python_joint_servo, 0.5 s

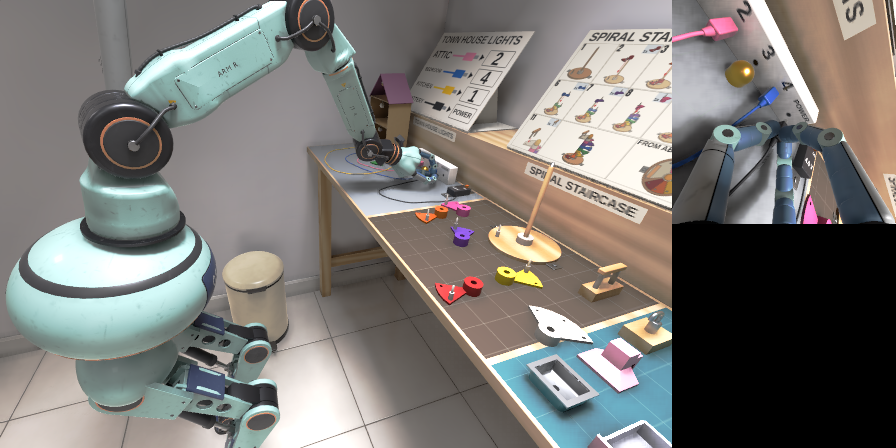R joints -20 48 92 33 -38 39, 701 187 35, 90 -1 -44, 21 -87 45, 3, tips 0 -14 144, 2 1 139, -11 7 144. Torso joints 210. Base. Camera 131 -600 391, 27 82 -51, 95 -30 1
arm.servo_j([-0.345, 0.833, 1.604, 0.571, -0.657, 0.674])
arm.gripper.move(0.003)
arm.move_thumb(0.000, -0.014, 0.144)
arm.move_index(0.002, 0.001, 0.139)
arm.move_middle(-0.011, 0.007, 0.144)
torso.move(0.210)
base.move(0.000, 0.000, 0.000)

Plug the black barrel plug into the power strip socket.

arm.servo_j([-0.334, 0.833, 1.577, 0.570, -0.602, 0.655])
arm.gripper.move(0.000)
arm.move_thumb(0.000, 0.001, 0.135)
arm.move_index(-0.003, -0.001, 0.136)
arm.move_middle(0.004, -0.011, 0.131)
